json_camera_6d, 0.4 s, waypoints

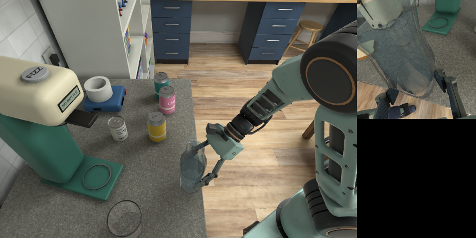R 44 178 665, -63 71 30, -46 -66 59, 80. Camera 693, 2 -67 -74
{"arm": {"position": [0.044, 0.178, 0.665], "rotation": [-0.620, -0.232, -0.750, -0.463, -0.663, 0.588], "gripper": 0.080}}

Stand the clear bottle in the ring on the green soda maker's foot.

{"arm": {"position": [0.007, 0.149, 0.638], "rotation": [-0.660, -0.186, -0.727, -0.492, -0.624, 0.607], "gripper": 0.068}}
